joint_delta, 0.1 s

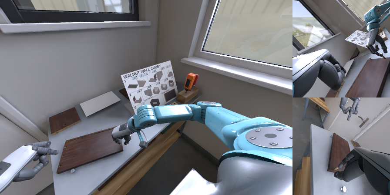R joints 54 47 -63 128 45 -62 24, 425 -86 826, 3 7 -100, 64 76 7, 6, tips 15 31 125, 16 60 125, 7 44 74. L joints 75 72 -84 136 13 -22 62, 465 131 939, 40 -40 -82, -58 58 -57, 0, tips 21 -44 80, 17 -48 125, 6 -43 74. Torso joints 235. Base. Head -35 39. Camera 167 -49 1300, 63 -45 -63, -58 -82 0

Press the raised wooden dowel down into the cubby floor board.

R505498497499510485500504t500500500i499509502m500500500 L503500499500503500499500t501499501i500500500m500500500
